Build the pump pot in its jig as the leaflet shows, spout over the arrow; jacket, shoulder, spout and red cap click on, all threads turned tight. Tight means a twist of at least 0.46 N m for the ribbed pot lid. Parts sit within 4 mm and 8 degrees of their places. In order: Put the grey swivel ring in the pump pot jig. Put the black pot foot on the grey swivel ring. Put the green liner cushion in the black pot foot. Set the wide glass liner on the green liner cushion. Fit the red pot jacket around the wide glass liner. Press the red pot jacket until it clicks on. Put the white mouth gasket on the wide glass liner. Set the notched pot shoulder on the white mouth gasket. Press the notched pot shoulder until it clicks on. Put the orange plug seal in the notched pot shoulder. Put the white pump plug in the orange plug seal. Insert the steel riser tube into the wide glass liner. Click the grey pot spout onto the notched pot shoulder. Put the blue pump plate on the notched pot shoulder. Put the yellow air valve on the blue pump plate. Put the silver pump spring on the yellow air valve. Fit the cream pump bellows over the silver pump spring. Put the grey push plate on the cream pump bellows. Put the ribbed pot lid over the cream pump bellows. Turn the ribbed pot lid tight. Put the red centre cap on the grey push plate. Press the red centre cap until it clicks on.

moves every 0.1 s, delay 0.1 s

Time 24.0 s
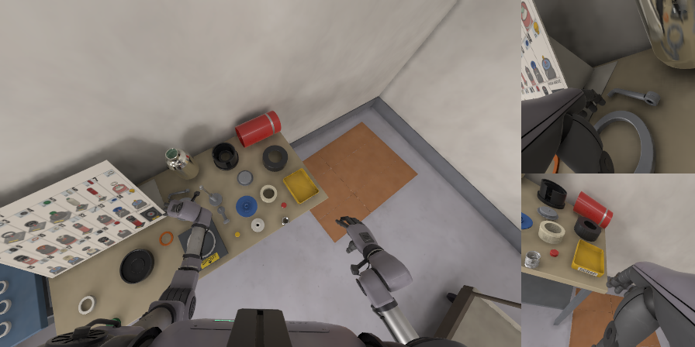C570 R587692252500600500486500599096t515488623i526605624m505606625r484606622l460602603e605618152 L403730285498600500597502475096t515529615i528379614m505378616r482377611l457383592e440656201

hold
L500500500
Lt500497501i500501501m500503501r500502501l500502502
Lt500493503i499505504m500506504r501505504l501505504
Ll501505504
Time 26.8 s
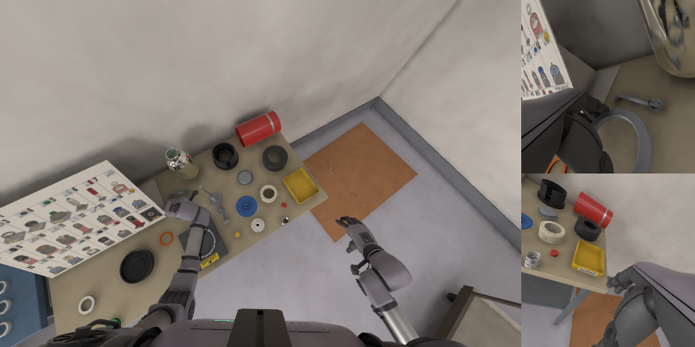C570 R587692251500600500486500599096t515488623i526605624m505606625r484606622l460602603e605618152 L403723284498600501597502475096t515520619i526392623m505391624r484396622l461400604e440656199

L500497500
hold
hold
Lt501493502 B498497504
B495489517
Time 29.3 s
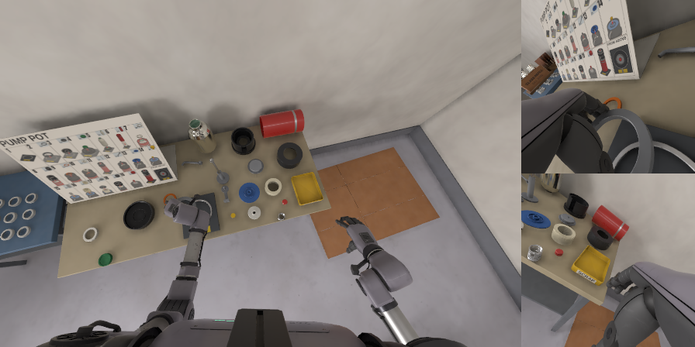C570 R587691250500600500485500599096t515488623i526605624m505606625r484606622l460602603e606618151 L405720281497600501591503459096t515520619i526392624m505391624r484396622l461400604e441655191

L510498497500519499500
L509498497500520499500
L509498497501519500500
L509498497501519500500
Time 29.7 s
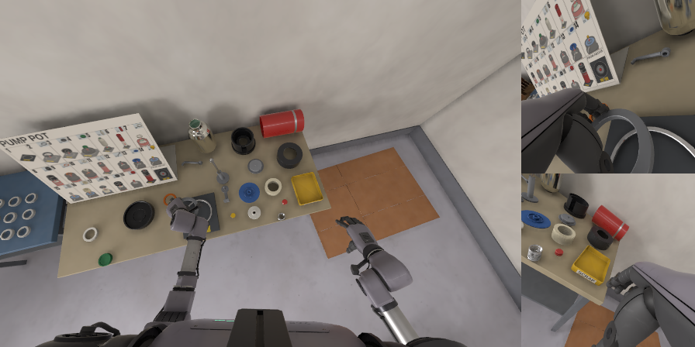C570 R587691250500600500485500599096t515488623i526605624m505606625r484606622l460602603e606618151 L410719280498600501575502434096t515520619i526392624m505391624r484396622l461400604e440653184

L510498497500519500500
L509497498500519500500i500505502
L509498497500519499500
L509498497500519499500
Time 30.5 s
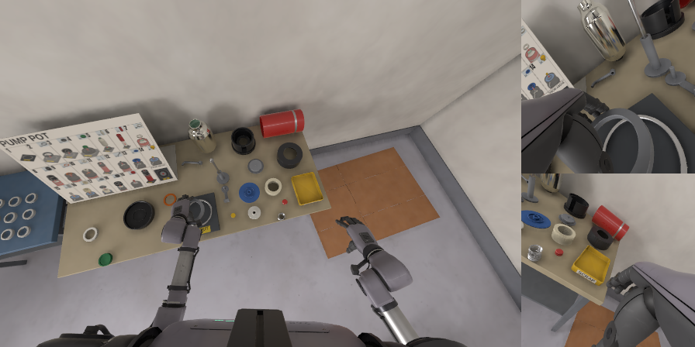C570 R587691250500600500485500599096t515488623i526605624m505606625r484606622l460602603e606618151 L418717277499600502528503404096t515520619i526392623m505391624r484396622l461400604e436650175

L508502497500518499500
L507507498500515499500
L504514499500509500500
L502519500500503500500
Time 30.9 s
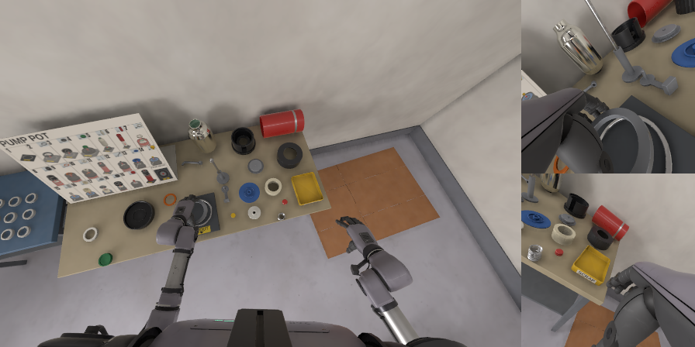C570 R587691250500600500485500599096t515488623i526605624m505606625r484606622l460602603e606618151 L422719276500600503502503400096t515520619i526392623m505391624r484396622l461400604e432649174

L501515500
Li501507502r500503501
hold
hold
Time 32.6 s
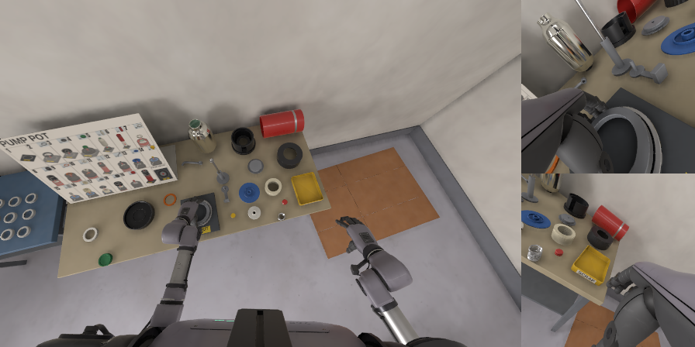C570 R587691250500600500485500599096t515488623i526605624m505606625r484606622l460602603e606618150 L422727276499600501500501400096t515520619i526392623m505391624r484396622l461400604e434651177

Li501507502r500503501
Li501507502
Li501506502r500502500l500501501
Lt500497501i500503501m500503501r500501500l500500501
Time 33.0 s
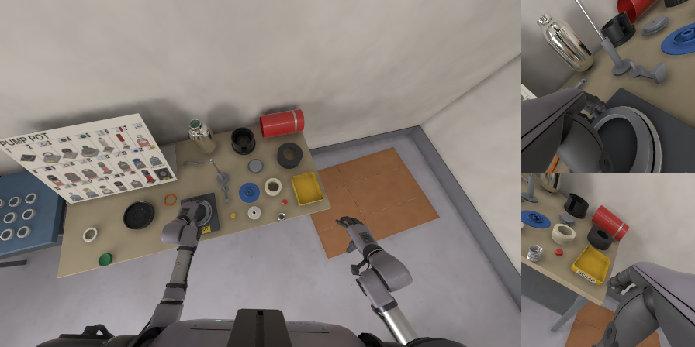C570 R587691250500600500485500599096t515488623i526605624m505606625r484606622l460602603e606618151 L422727276499600501500501400096t515520618i526392623m505391624r484396622l461400604e434651177

Lt500501500i500499500m500499500r500499500
Ll499498498
Li500499499m500499499r500499500
Lt500501500m500499499r500499499l499495497
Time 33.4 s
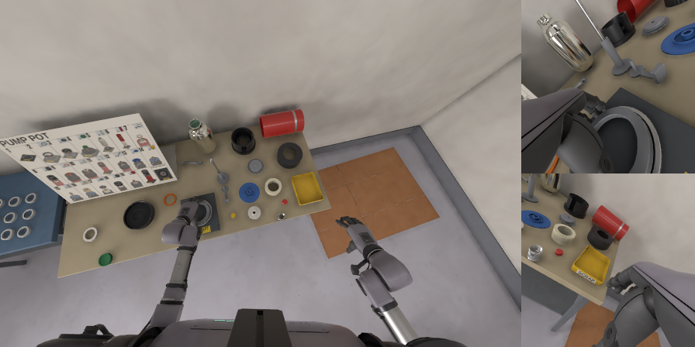C570 R587691250500600500485500599096t515488623i526605624m505606625r484606622l460602603e606618151 L422727276499600501500501400096t515522618i526391623m505390624r484395622l461402605e434651177

Lt500502499i500498498m500498498r500498499
Lt500506498i501494496m500494496r499494497l498490493
Lt500504498i501493495m500492494r499490494l498491494
Lt500502499i501494497m500494496r499491494
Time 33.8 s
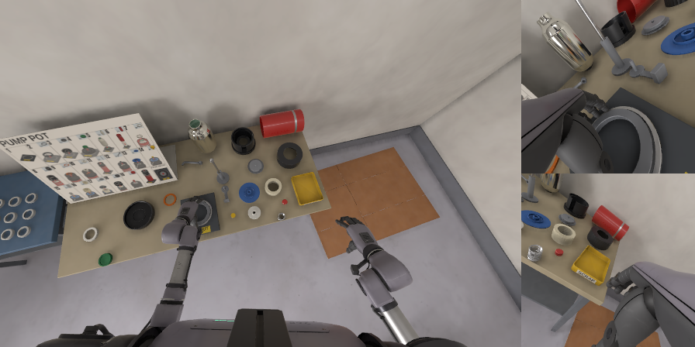C570 R587691250500600500485500599096t515488623i526605624m505606625r484606622l460602603e606618151 L422727276499600501500501400096t515524617i527389621m505387622r484392621l461399604e434651177

Lt500499500r499493495l498491493
L500495500
L500486500t500499500
L499480500r500499500l499496497
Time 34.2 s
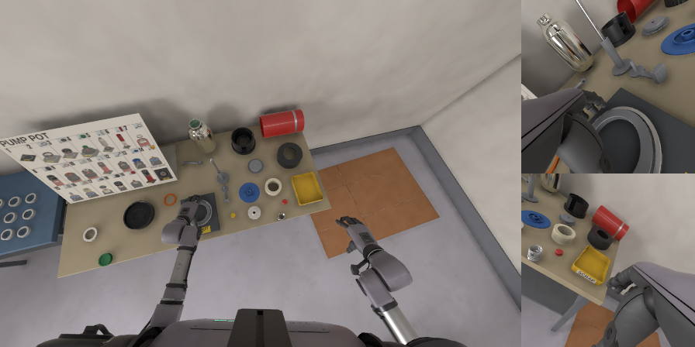C570 R587691250500600500485500599096t515488623i526605624m505606625r484606622l460602603e606618151 L422726276499600501500501400096t515525617i527383617m505382618r483383614l459391599e434651177

L499479500l499496497
L500484500
L501493500l500499499
hold
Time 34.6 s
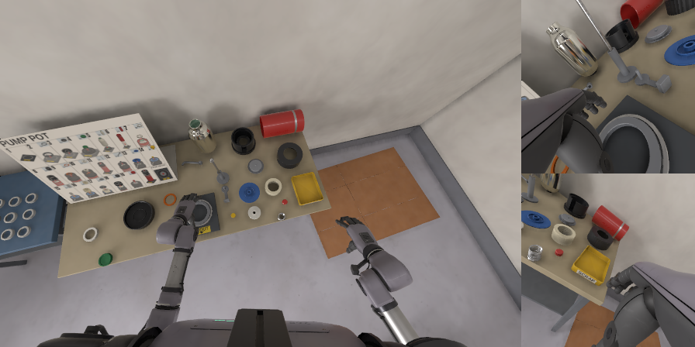C570 R587691250500600500485500599096t515488623i526605624m505606625r484606622l460602603e606618151 L422718276499600501500501400096t515523617i527383617m505381618r483381614l458387595e432649174

L500500500
hold
Lt500501500
Lt500498502i500503503m500502502r501511503l500502502
Lt500493504i499508505m500506504r504547500l505521510
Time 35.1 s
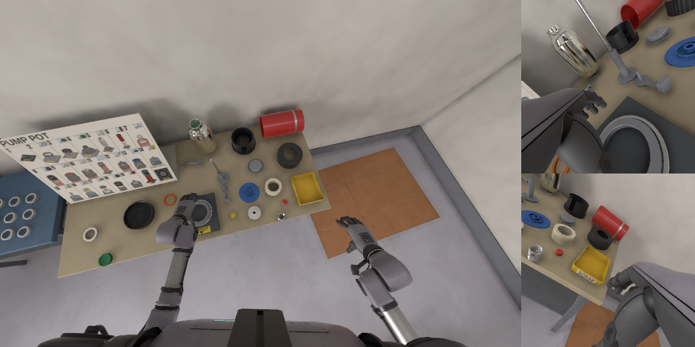C570 R587691250500600500485500599096t515488623i526605624m505606625r484606622l460602603e606618151 L422718276499600501500501400096t515524617i527383618m505381618r483382615l458387595e432649174

Lt500489505i499511506m500510506r506573474l512559503
Lt500490504i499509504m500510505r505563456l514571473
Lr502532454l510551454
Li500502501l503517463
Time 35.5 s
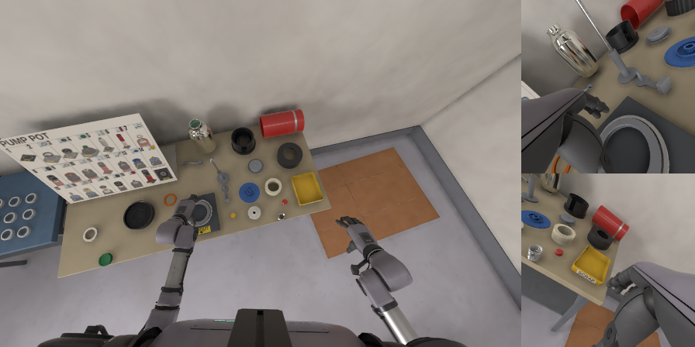C570 R587691250500600500485500599096t515488623i526605624m505606625r484606622l460602603e606618151 L422718276499600501500501400096t515514622i526393624m505392624r489457584l472456588e432649174

Lm500501501r500501490l500502484
Lr500500496l500500495
hold
Lt500498501m500501500
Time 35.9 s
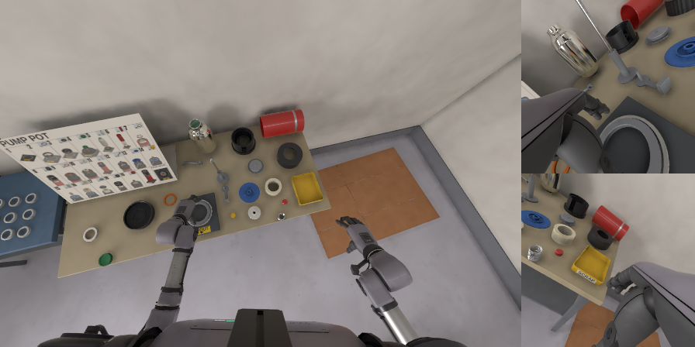C570 R587691250500600500485500599096t515488623i526605624m505606625r484606622l460602603e606618151 L422718276499600501500501400096t515512623i526394624m505393625r489460567l473463560e432649174

L493499501500499500500t500491501i500504501m500504500
L482498503499497500500t500488501i499507501m500507500
L467496505499494500500t500487501i499510501m500510500
L454494507499492500500t500488500i499510500m500511500
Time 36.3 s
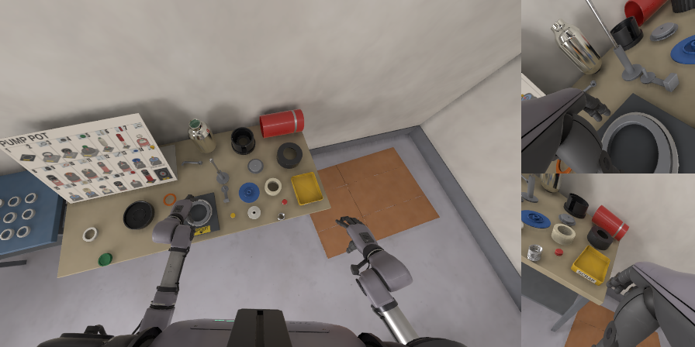C570 R587691250500600500485500599096t515488623i526605624m505606625r484606622l460602603e606618151 L417717277499600500503500400088t515502624i525400626m505399625r489460566l473463559e428649175

L447493508499491500500t500489500i499510500m500511500
L446494508498490500500t500488500i499510500m500511500
L447494508498490499500t500489500i499510500m500511500
L447494507499491500500t500488500i499511500m500511500
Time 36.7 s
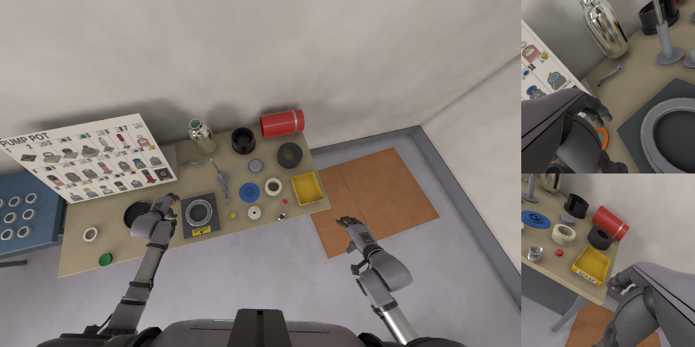C570 R587691250500600500485500599096t515488623i526605624m505606625r484606622l460602603e606618151 L395715280500600498517498401061t515488624i524413626m505412625r489460566l473463559e410644178

L446493508499491500500t500490500i499511500m500511500
L448494508498490500500t500491500i499511500m500511500
L448494508498490500500t500492500i499511500m500512500
L447494507499491500500t500498500i499506500m500507500
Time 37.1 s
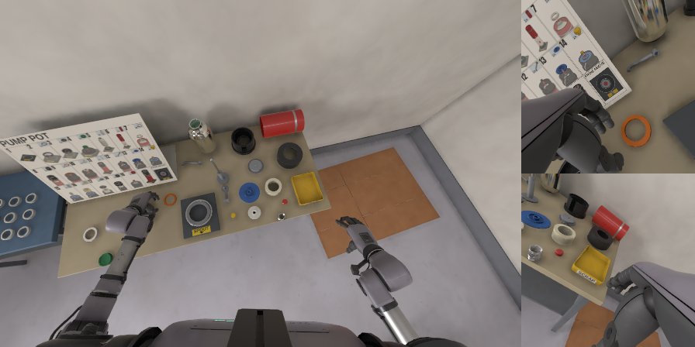C570 R587691250500600500485500599096t515488623i526605624m505606625r484606622l460602603e606618151 L372712283502600496530495405035t515476625i523427626m505426625r489460566l473463559e394636185

L446493508499491500500t500497500i499506500m500505500
L447494508498490500500i500502499m500501499
L450497508498491500500t500494499i500504499m500503499r500500498l500500499
L454501507499492500500t500498500i500502500m500502500r500501500l500500501
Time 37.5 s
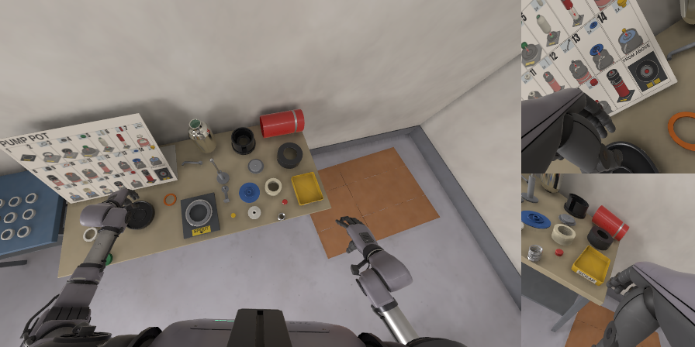C570 R587691250500600500485500599096t515488623i526605624m505606625r484606622l460602603e606618151 L349709286503600494543493410025t515473625i522433625m505433625r489460566l473463559e385630194

L467509504499494501500t500497499i500502500r500500499l500499500
L486518502t500501500i500500501r500500501l500500501
L499519500
hold
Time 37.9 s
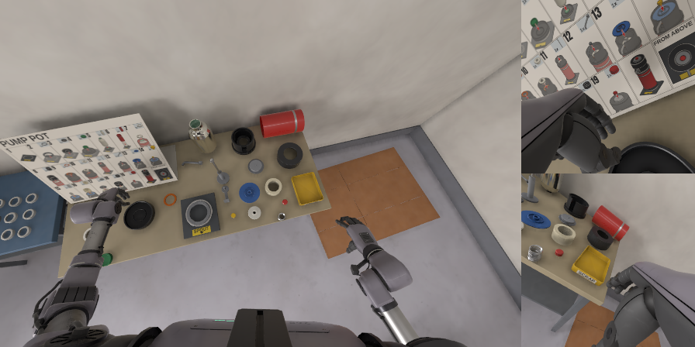C570 R587691250500600500485500599096t515488623i526605624m505606625r484606622l460602603e606618150 L338714287504600493549492413021t515470624i522435626m505434625r489460565l473462560e386631204

hold
hold
hold
hold
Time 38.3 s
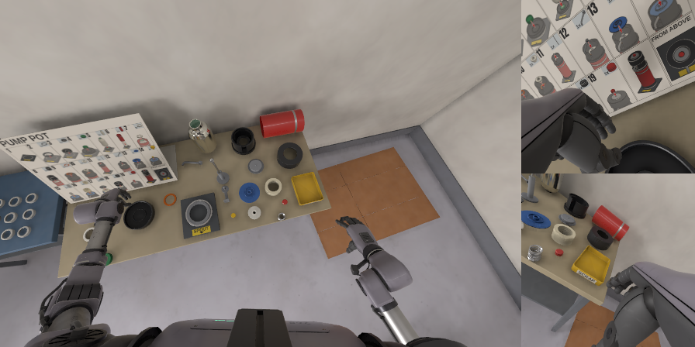C570 R587691250500600500485500599096t515488623i526605624m505606625r484606622l460602603e606618151 L338715287503600493549492413022t515471624i522434626m505434625r489460566l473463560e387633205

L500502500
L500509500500500499500
L501516501
L501520500
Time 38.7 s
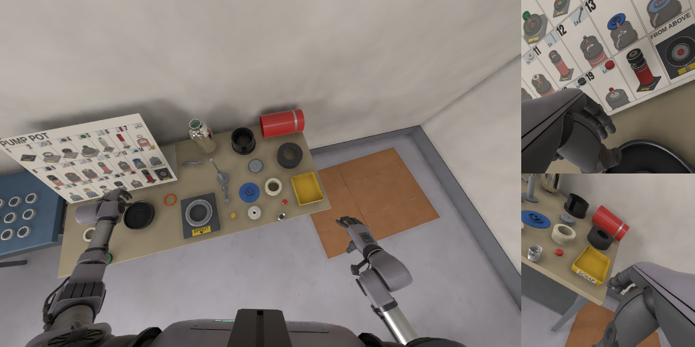C570 R587691250500600500485500599096t515488623i526605624m505606625r484606622l460602603e606618151 L338718287504600493549492413022t515471624i522434626m505434625r489460566l473463560e388633206

L500520500
L499518500
L500516500
L500509500
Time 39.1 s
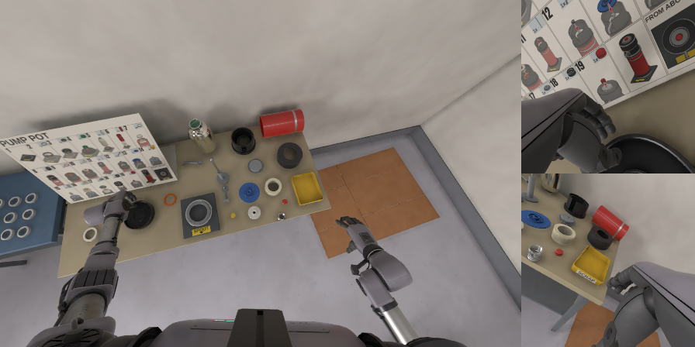C570 R587691250500600500485500599096t515488623i526605624m505606625r484606622l460602603e606618151 L338726287504600493549492413022t515471624i522435626m505434625r489460566l473463560e392637213

hold
L500501500500499500500
Lt499499500i500504499m500502500
Lt499496500i499507499m500505500
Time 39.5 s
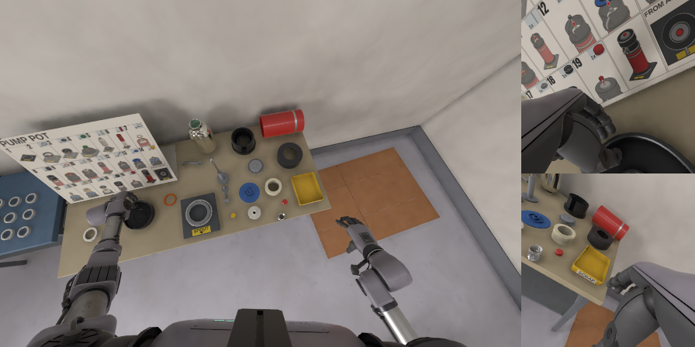C570 R587691250500600500485500599096t515488623i526605624m505606625r484606622l460602603e606618151 L338727287504600493550492414022t515472624i522435626m505434625r489460566l473463560e393637215

hold
Lt500495500i500505500m500505500
Lt500495500i500504500m500505500
Lt500495500i500504500m500505500
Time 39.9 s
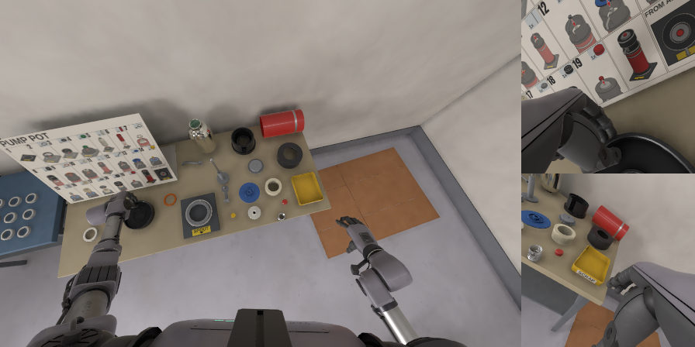C570 R587691250500600500485500599096t515488623i526605624m505606625r484606622l460602603e606618151 L338727287505600493550491414014t515470625i521442625m505440625r489460566l473463560e393637215

Lt500494500i500505500m500505500
Lt500493499i500505500m500505500
Lt500493499i500505500m500503500
L501502499t500492500i500500499m500500499
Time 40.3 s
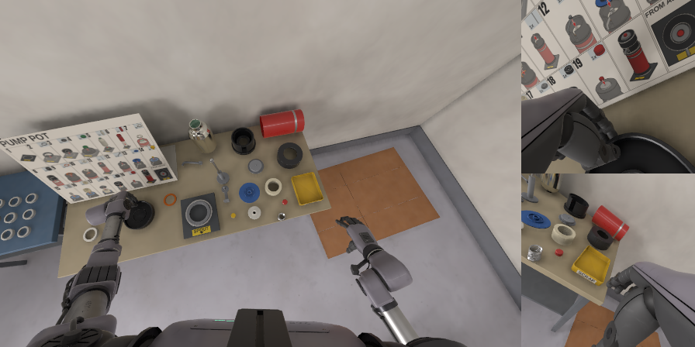C570 R587691250500600500485500599096t515488623i526605624m505606625r484606622l460602603e606618150 L338727287504600493550491414005t515466625i521447626m505445626r489460566l473463560e393637215

Lt500497500i500501500m500501500
Lt502483494i499509497m500509496r500500499l500500498
Lt504470485i498519492m500518491r500500497l500500497
Lt507459475i498525487m500523486
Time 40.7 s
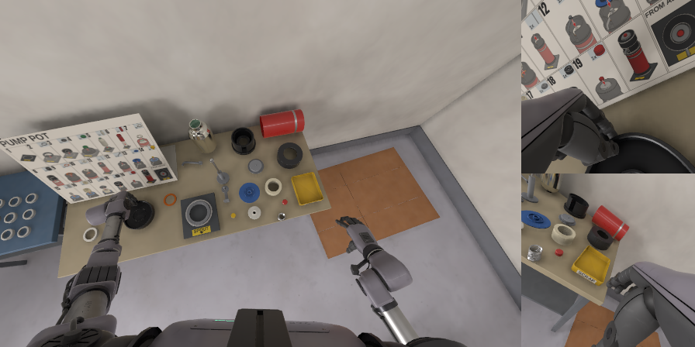C570 R587691250500600500485500599096t515488623i526605624m505606625r484606622l460602603e606618150 L338727287504600493550492414000t514462625i521447626m505446626r489460566l473463559e393637215

Li498523487m500521486r500500497l500500497
Lt507459475i498524487m500522486r500500497
Ll500500498
Li498524488m500521487r500500497l500500498
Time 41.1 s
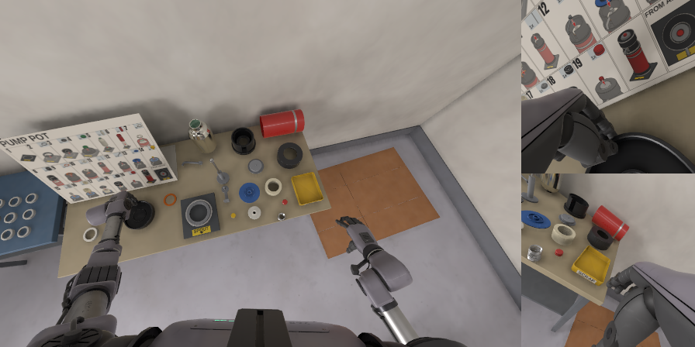C570 R587691250500600500485500599096t515488623i526605624m505606625r484606622l460602603e606618150 L338727287504600493550492414000t514461624i521448625m505447625r489460561l473463556e393637215

hold
Lt508460476r500499497l500499498
hold
L500499499
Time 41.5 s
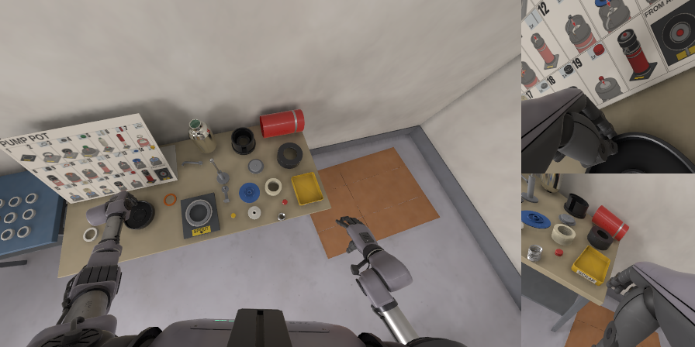C570 R587691250500600500485500599096t515488623i526605624m505606625r484606622l460602603e606618150 L338727287504600493550492414000t514461624i521448626m505447625r488459558l473462553e393637215

L500491499i498525487r500499498l500499498
L501482500
L506474501500502500500
L515471502500503500500
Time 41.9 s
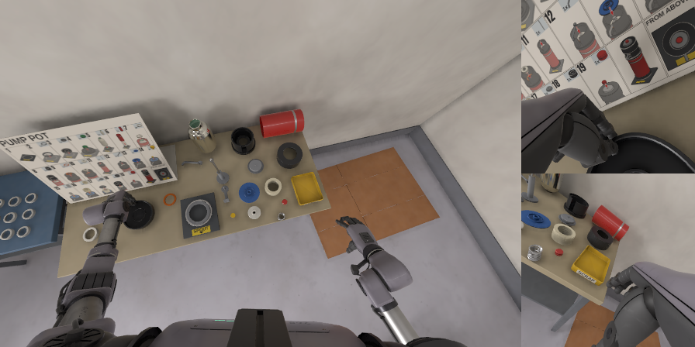C570 R587691250500600500485500599096t515488623i526605624m505606625r484606622l460602603e606618151 L339723287504600493550492414000t514462624i521449626m505448625r488458556l472461551e392636211

L533480502500506500500
L549490502500509499500
L556497503500510499500
L555497504500510499500
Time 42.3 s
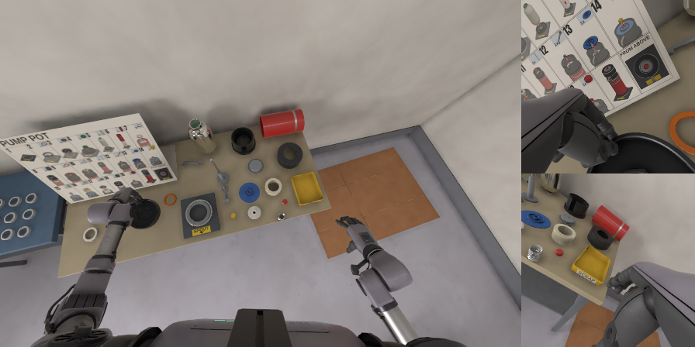C570 R587691250500600500485500599096t515488623i526605624m505606625r484606622l460602603e606618151 L354715288503600493541492409000t514462624i521449626m505448625r488458556l472461551e390635199

L555496504499510499500t508458475m500520488r500499500l500499499
L554496503499510499500
L555497503500510499500
L557497503500510499500
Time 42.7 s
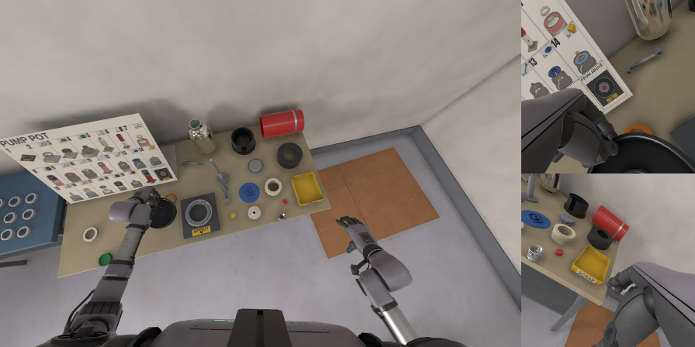C570 R587691250500600500485500599096t515488623i526605624m505606625r484606622l460602603e606618151 L378714290502600492527492404000t514462624i521449626m505448625r488457556l472460550e397640194

L556497504500510500500
L555496504499510500500
L555496504499510499500
L554497504500510499500
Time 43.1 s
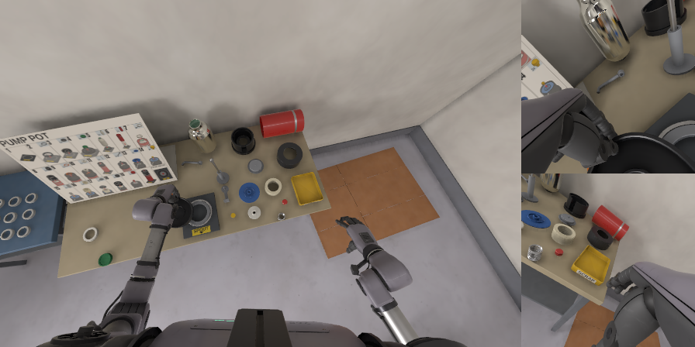C570 R587691250500600500485500599096t515488623i526605624m505606625r484606622l460602603e606618151 L402712292501600492512492401000t514462624i521449626m505448625r488457556l472460550e412648192

L549501503500509499500
L542506502499508500500
L526514502499505500500
L510519501
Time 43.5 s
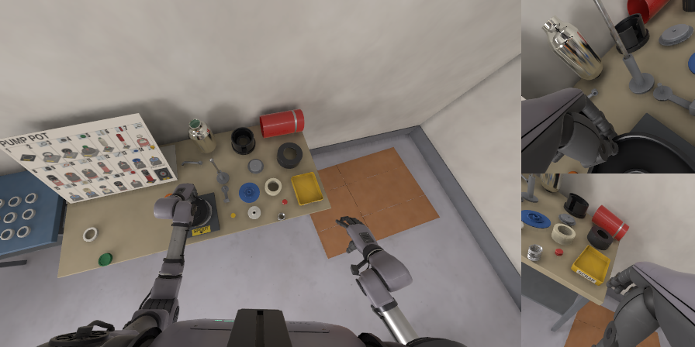C570 R587691250500600500485500599096t515488623i526605624m505606625r484606622l460602603e606618151 L422714293500600492500492400000t514462624i521449626m505448625r488457556l472460550e430654193

L500514499
hold
hold
hold
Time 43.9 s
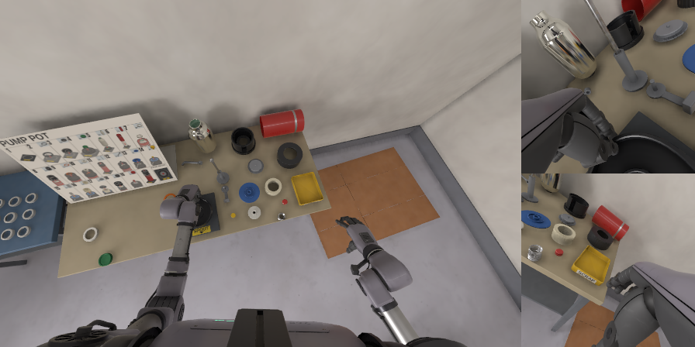C570 R587691250500600500485500599096t515488623i526605624m505606625r484606622l460602603e606618151 L422719293500600492499492400000t514462624i521449626m505449625r488457556l472460550e434654194

L499500501499500499500
L498502502497500498500
L497503503495500498500
L496503503495500499500
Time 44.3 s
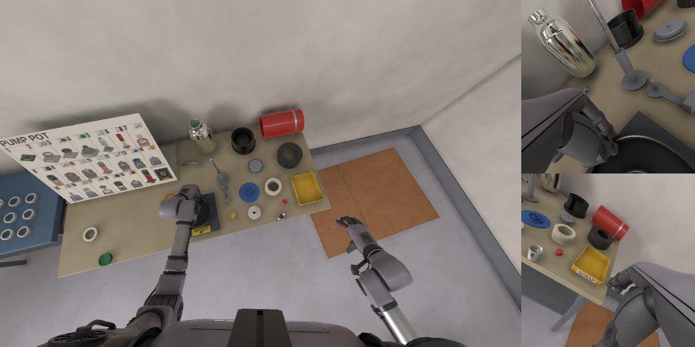C570 R587691250500600500485500599096t515488623i526605624m505606625r484606622l460602603e606618151 L422720293502599489499489401000t514462624i521449626m505449625r488457556l472460550e433654195

L498504502496500499500
L499506501
L500506500
L500506500
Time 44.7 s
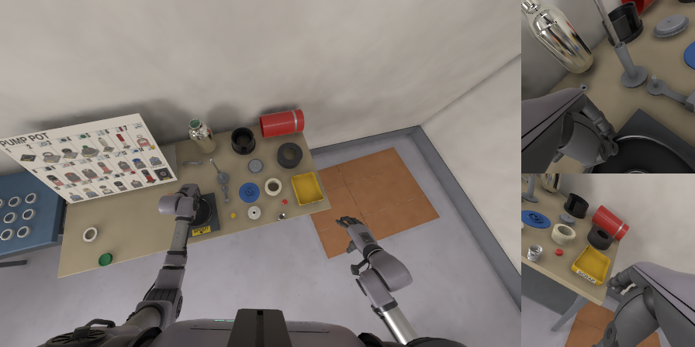C570 R587691250500600500485500599096t515488623i526605624m505606625r484606622l460602603e606618151 L421722294503599485499485401000t514462624i521449626m505449625r488457556l472460550e431654199

L500505500
L500504500t509458475m500519489
hold
L500499500
